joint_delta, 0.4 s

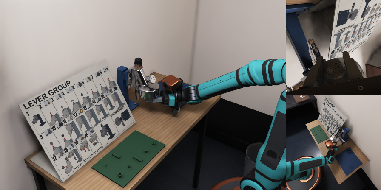R joints -8 -7 137 115 65 -136, 581 259 122, 45 89 2, -89 45 0, 39. Base. Camera -399 919 906, 70 -45 -55, -55 -84 -1

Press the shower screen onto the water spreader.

R499509506512511484500 B500500500
